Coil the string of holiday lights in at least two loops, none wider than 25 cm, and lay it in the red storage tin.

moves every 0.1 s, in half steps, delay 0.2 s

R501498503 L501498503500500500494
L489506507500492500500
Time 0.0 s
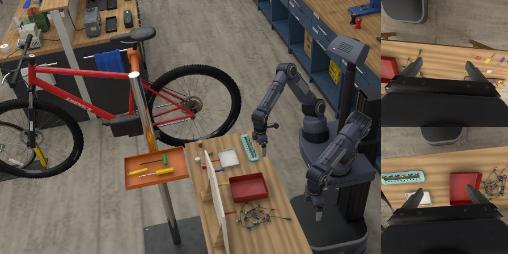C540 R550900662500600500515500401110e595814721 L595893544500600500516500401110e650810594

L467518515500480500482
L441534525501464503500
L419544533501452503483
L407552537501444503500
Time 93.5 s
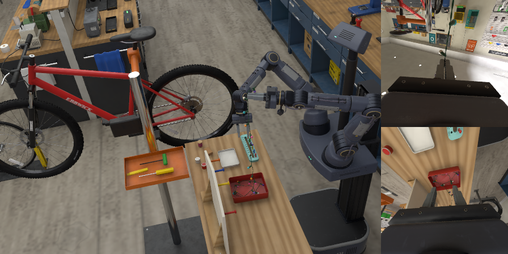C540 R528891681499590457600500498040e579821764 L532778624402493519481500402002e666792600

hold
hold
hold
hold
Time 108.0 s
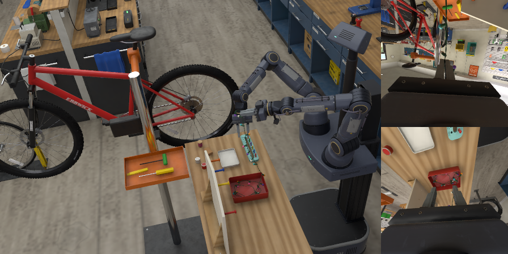C540 R528891681499590457600500498040e579821764 L524817641407527525474500404002e654789607

hold
hold
hold
hold
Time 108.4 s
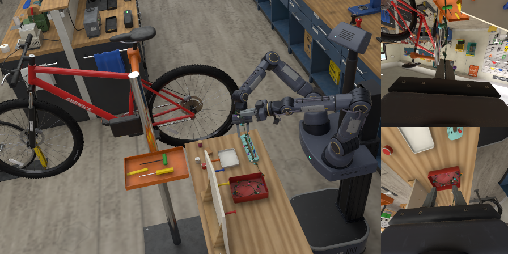C540 R528891681499590457600500498040e579821764 L524817641407527525474500404002e654789607

hold
hold
hold
hold
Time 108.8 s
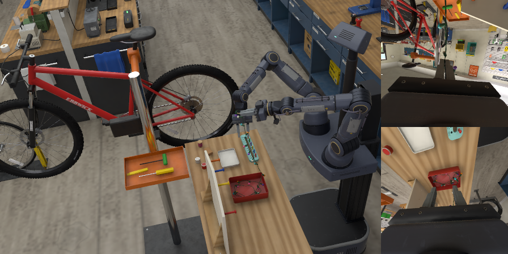C540 R528891681499590457600500498040e579821764 L524817641407527525474500403002e654789607

hold
hold
hold
hold
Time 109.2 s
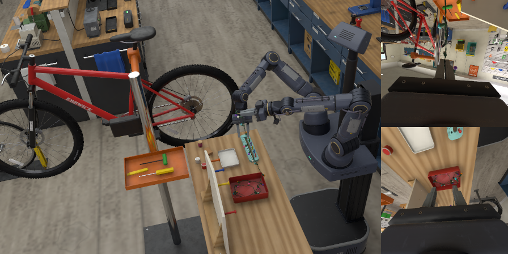C540 R528891681499590457600500498040e579821764 L524817641407527525474500403002e654789607

hold
hold
hold
hold
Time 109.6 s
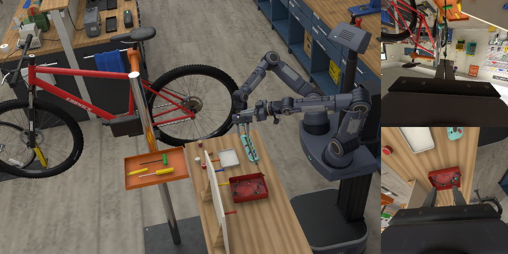C540 R528891681499590457600500498040e579821764 L524817641407527525474500403002e654789607

hold
hold
hold
hold
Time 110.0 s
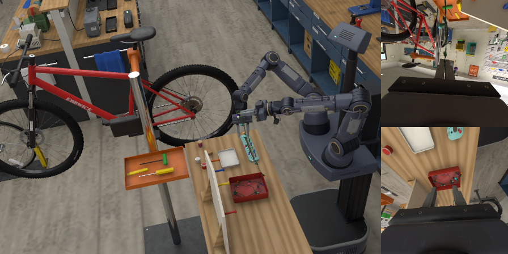C540 R528891681499590457600500498040e579821764 L524817641407527525474500403002e654789607

hold
hold
hold
hold
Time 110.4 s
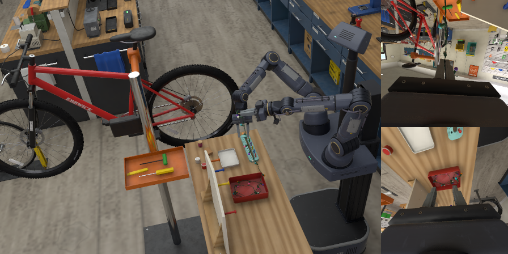C540 R528891681499590457600500498040e579821764 L524817641407527525474500403002e654789607

hold
hold
hold
hold
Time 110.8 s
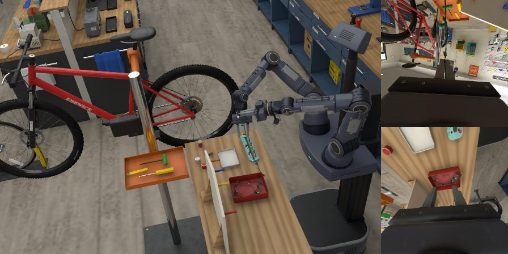C540 R528891681499590457600500498040e579821764 L524817641407527525474500403002e654789607

hold
hold
hold
hold
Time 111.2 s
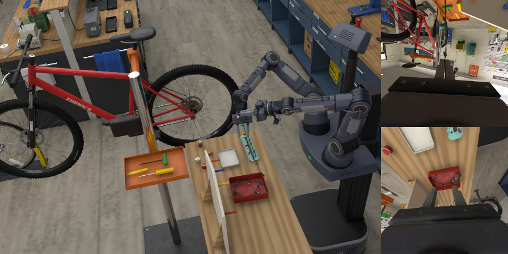C540 R528891681499590457600500498040e579821764 L524817641407527525474500403002e654789607

hold
hold
hold
hold
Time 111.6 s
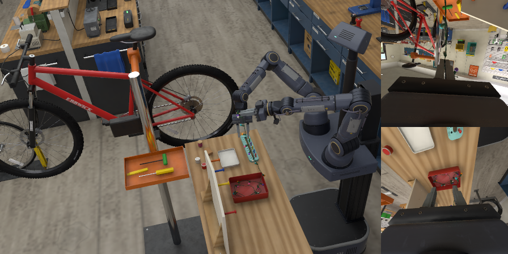C540 R528891681499590457600500498040e579821764 L524817641407527525474500404002e654789607

hold
hold
hold
hold
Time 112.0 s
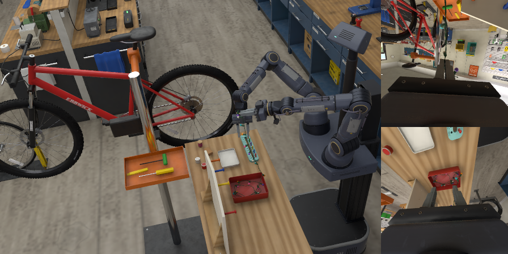C540 R528891681499590457600500498040e579821764 L524817641407527525474500403002e654789607

hold
hold
hold
hold
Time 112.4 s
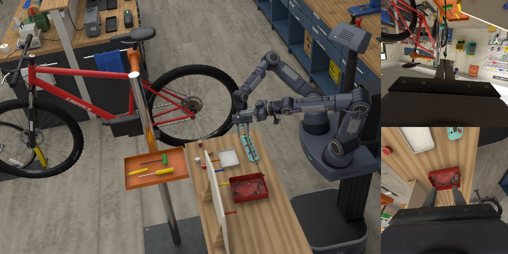C540 R528891681499590457600500498040e579821764 L524817641407527525474500403002e654789607

hold
hold
hold
hold
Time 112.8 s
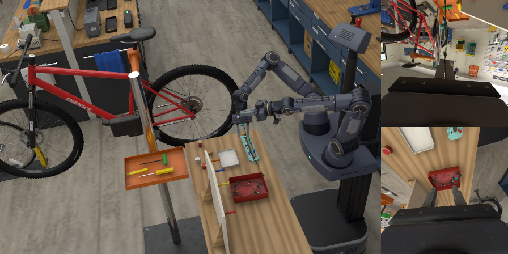C540 R528891681499590457600500498040e579821764 L524817641407527525474500403002e654789607

hold
hold
hold
hold
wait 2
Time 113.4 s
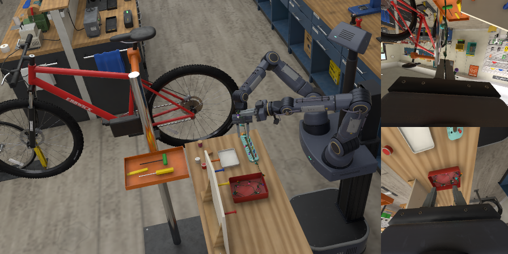C540 R528891681499590457600500498040e579821764 L524817641407527525474500403002e654789607

hold
hold
hold
hold
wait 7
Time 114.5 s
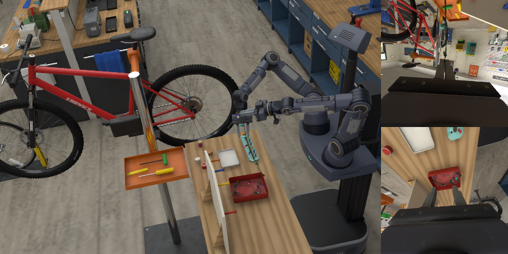C540 R528891681499590457600500498040e579821764 L524817641407527525474500403002e654789607

hold
hold
hold
hold
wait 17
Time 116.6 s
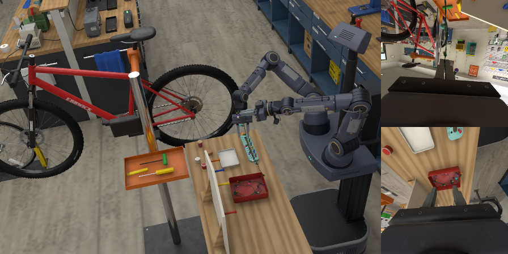C540 R528891681499590457600500498040e579821764 L524817641407527525474500403002e654789607

hold
hold
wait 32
Le502496513
hold
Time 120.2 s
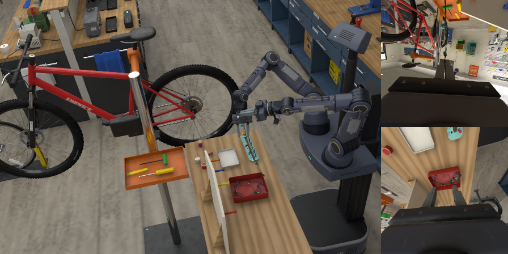C540 R528891681499590457600500498040e579821764 L524817641407527525474500403002e654789607

Le502496515
L503500499498500499500
Le501496517
hold
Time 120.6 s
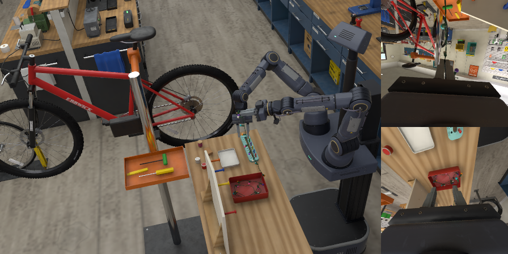C540 R528891681499590457600500498040e579821764 L524817641407527525474500403002e654788609

Le503498518
Le503496523
Le503496523
Le503496523
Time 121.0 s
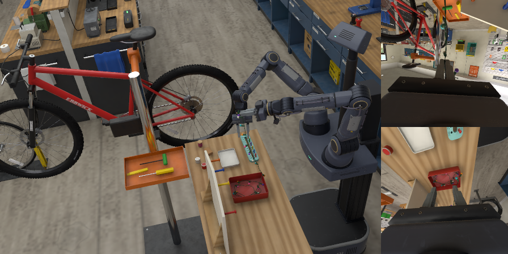C540 R528891681499590457600500498040e579821764 L524817641407528525474500404002e655788612

Le502496524
Le502496527
Le501496533
Le502498539
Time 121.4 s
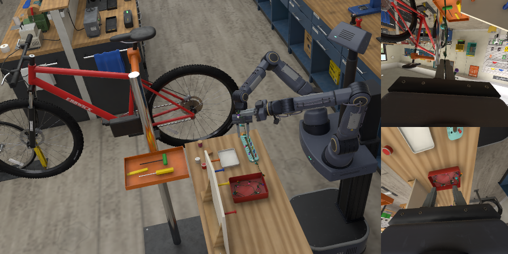C540 R528891681499590457600500498040e579821764 L524817641407528525474500404002e655787617

Le501498545
Le499498556
Le496500568
Le492504575
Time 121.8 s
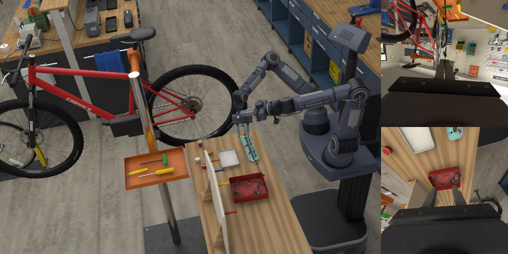C540 R528891681499590457600500498040e579821764 L524817641407528525474500404002e656787625

Le488510586
Le483516590
L504496498503498502500e481518582
L507490488512494503500e491510546
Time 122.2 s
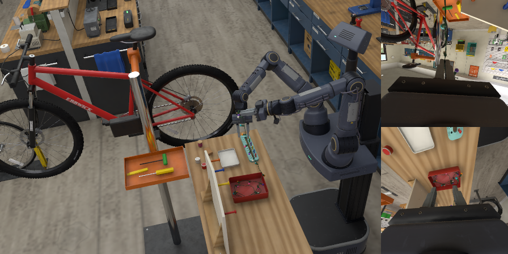C540 R528891681499590457600500498040e579821764 L524817641407528525474500404002e655787641

L510484476523488505500
L513478463534482506500
L514472454541480509500
L510468452533486511500
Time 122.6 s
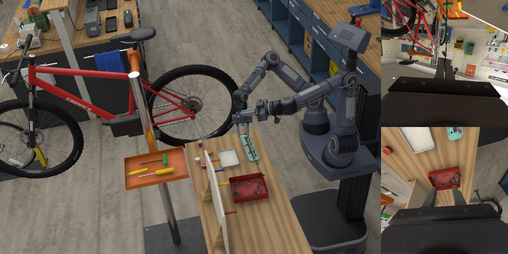C540 R528891681499590457600500498040e579821764 L525815639406524523478507403002e653790652

L503470457516498512500
L493478473491514511500
L486486485469526512500
L481492496459532510500e456496461
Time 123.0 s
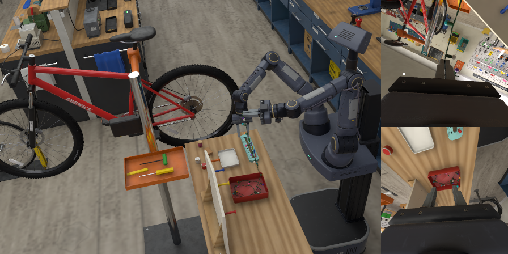C540 R528891681499590457600500498040e579821764 L526809630403513519485528405002e656788646

L477496503465532507500e448498466
L469508516490528497500e440502475
L463518527515520486500
L466520529526512483500
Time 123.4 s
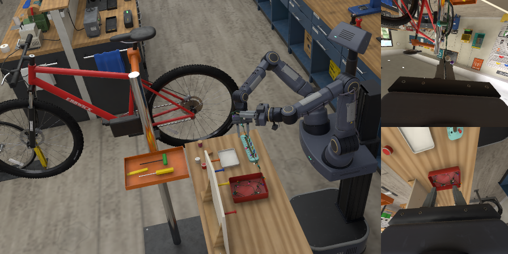C540 R528891681499590457600500498040e579821764 L521808629408513536464503407002e647787637

L478516524524506487500
L492508514514502492500
hold
L503498499
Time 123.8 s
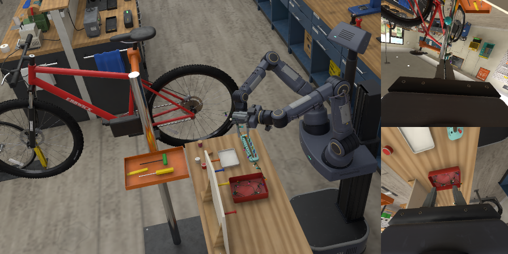C540 R528891681499590457600500498040e579821764 L514812634413516548456520413002e637788636

hold
hold
hold
hold
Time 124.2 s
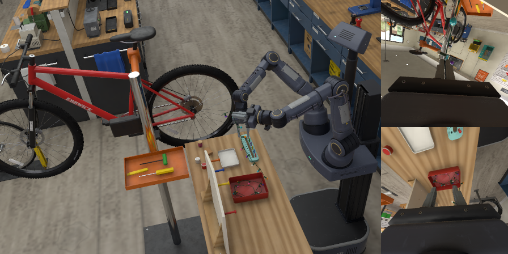C540 R528891681499590457600500498040e579821764 L514812635414516548456522413002e636788636

hold
hold
hold
hold
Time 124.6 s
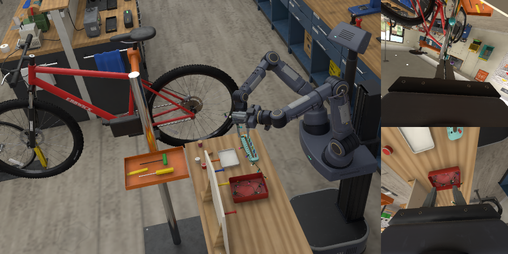C540 R528891681499590457600500498040e579821764 L514812635414516548456522413002e636788636

hold
hold
hold
hold
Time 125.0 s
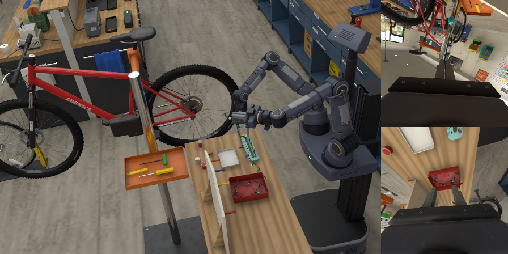C540 R528891681499590457600500498040e579821764 L514812635414516548456522413002e636788636

hold
hold
hold
hold
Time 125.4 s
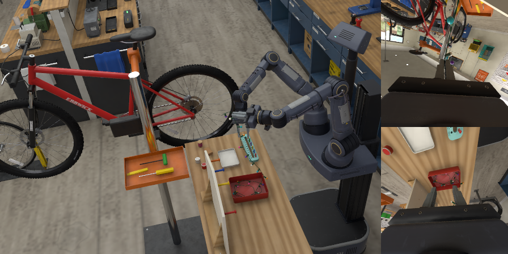C540 R528891681499590457600500498040e579821764 L514812635414516548456522413002e636788636

hold
hold
hold
hold
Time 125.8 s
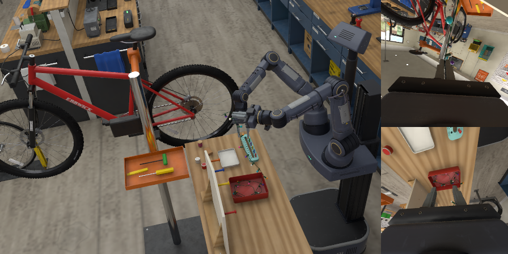C540 R528891681499590457600500498040e579821764 L514812635414516548456522413002e636788636

hold
hold
hold
hold
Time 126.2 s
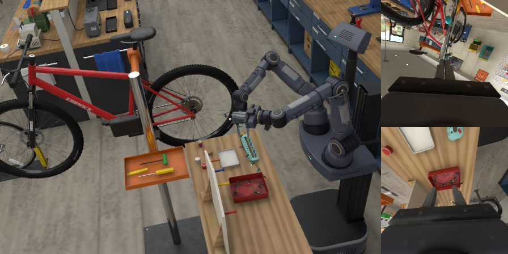C540 R528891681499590457600500498040e579821764 L514812635414516548456522413002e636788636

hold
hold
hold
hold
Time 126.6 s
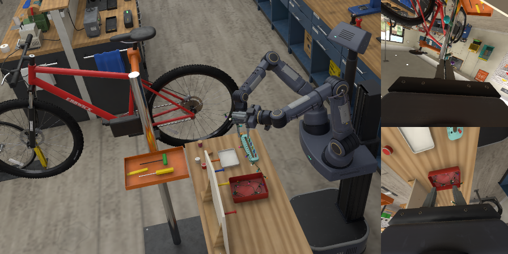C540 R528891681499590457600500498040e579821764 L514812635414516548456522413002e636788636

hold
hold
hold
hold
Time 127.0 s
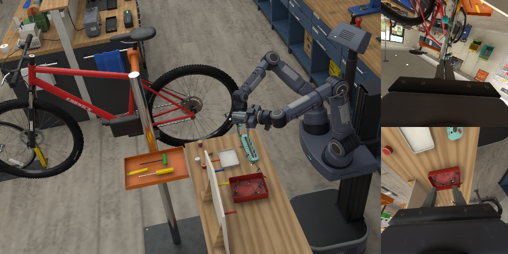C540 R528891681499590457600500498040e579821764 L514812635414516548456522413002e636788636

hold
hold
hold
hold
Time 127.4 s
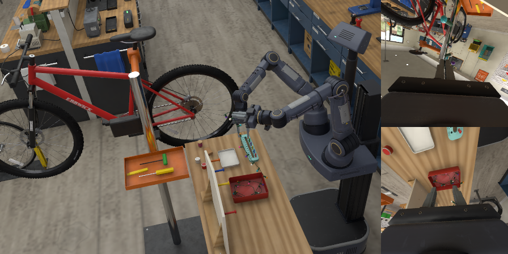C540 R528891681499590457600500498040e579821764 L514812635414516548456522413002e636788636

hold
hold
hold
hold
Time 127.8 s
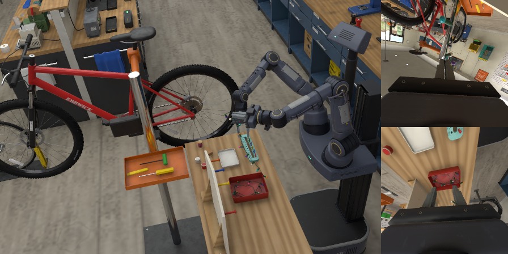C540 R528891681499590457600500498040e579821764 L514812635414516548456522413002e636788636

hold
hold
hold
hold
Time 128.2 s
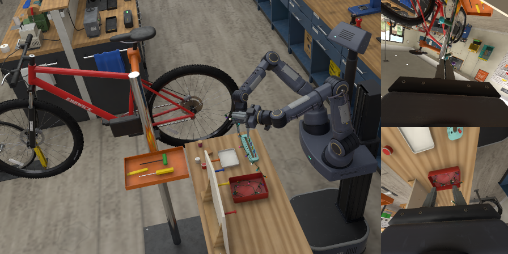C540 R528891681499590457600500498040e579821764 L514812635414516548456522413002e636788636

hold
hold
hold
hold
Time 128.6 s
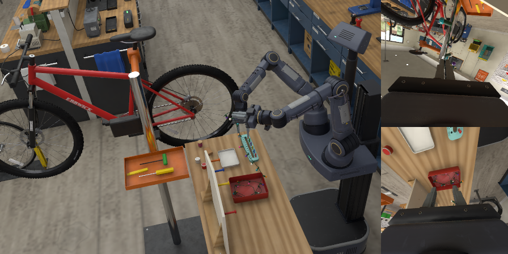C540 R528891681499590457600500498040e579821764 L514812635414516548456522413002e636788636

hold
hold
hold
hold
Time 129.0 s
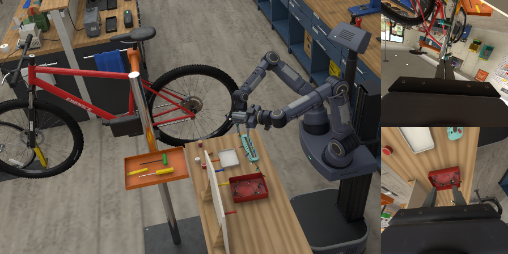C540 R528891681499590457600500498040e579821764 L514812635414516548456522413002e636788636

hold
hold
hold
hold
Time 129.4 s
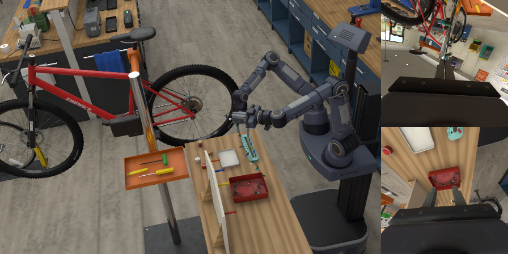C540 R528891681499590457600500498040e579821764 L514812635414516548456522413002e636788636

hold
hold
hold
hold
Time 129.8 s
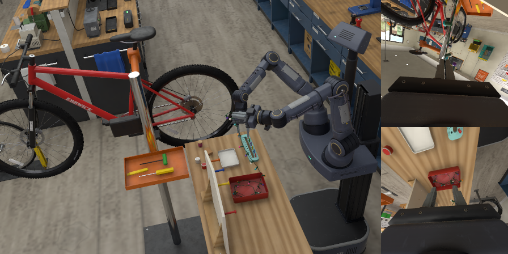C540 R528891681499590457600500498040e579821764 L514812635414516548456522413002e636788636

hold
hold
hold
hold
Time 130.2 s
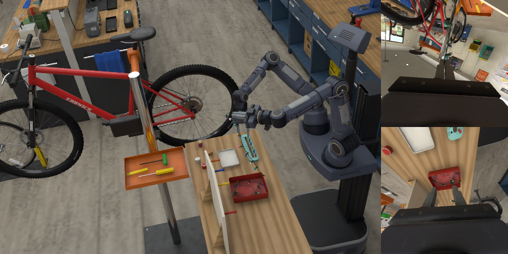C540 R528891681499590457600500498040e579821764 L514812635414516548456522413002e636788636

hold
hold
hold
hold
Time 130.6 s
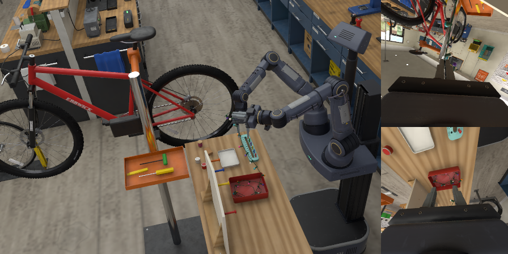C540 R528891681499590457600500498040e579821764 L514812635414516548456522413002e636788636

hold
hold
hold
hold
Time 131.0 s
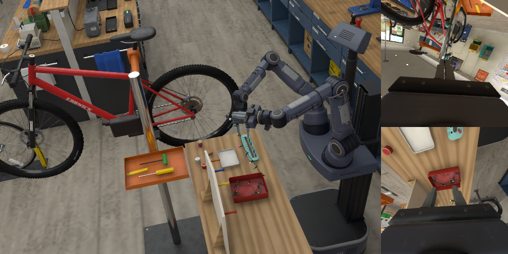C540 R528891681499590457600500498040e579821764 L514812635414516548456522413002e636788636

hold
hold
hold
hold
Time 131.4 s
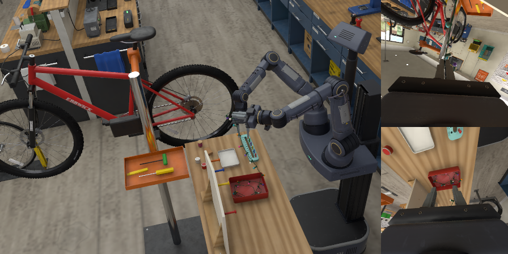C540 R528891681499590457600500498040e579821764 L514812635414516548456522413002e636788636

hold
hold
hold
hold
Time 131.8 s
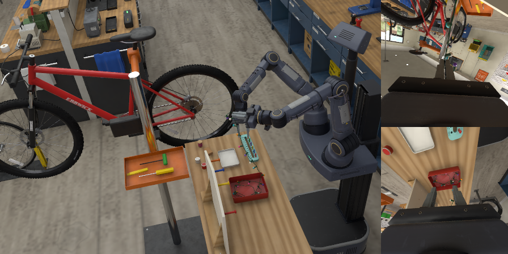C540 R528891681499590457600500498040e579821764 L514812635414516548456522413002e636788636

hold
hold
hold
hold
